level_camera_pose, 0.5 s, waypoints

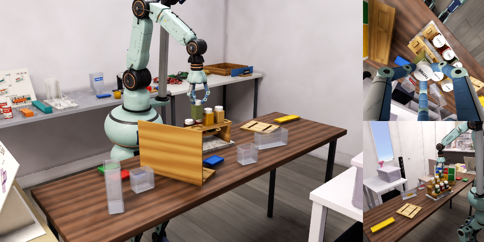R 66 408 1547, 0 100 -1, 65 1 76, 34, tips 0 -25 145, 22 12 146, -21 12 145. Base. Camera 1470, -1 31 95, 100 2 0
R516602637500600499565501576034t500500500i500500500m500500500 B500500500

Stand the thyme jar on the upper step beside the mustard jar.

R516611637499600500564501577019t500511496i482490491m518492492
